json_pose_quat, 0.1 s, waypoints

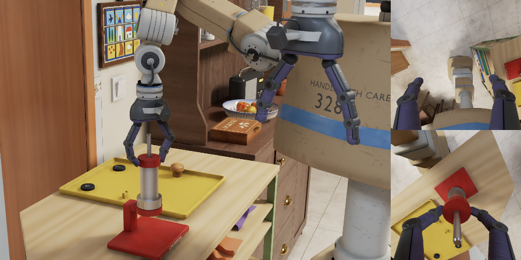R 248 -433 212, 0 0 -100, 96 -28 0, 45, tips 0 -29 146, 0 32 146. L 404 68 434, 0 0 -100, 0 -100 0, 126, tips 0 75 146, 0 -74 147. Base. Camera 1030 451 633, -70 -66 -28, -69 72 2
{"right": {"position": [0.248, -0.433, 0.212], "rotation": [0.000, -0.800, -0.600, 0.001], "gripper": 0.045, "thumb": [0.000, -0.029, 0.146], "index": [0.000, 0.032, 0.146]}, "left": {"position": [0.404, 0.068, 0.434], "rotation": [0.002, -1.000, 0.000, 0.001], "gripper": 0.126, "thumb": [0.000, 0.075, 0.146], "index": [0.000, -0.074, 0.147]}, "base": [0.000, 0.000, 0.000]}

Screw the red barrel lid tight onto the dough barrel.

{"right": {"position": [0.249, -0.433, 0.211], "rotation": [0.001, -0.808, -0.590, 0.001], "gripper": 0.032, "thumb": [0.000, -0.027, 0.145], "index": [0.000, 0.028, 0.145]}, "left": {"rotation": [0.001, -1.000, 0.000, 0.001]}, "base": [0.000, 0.000, -0.001]}
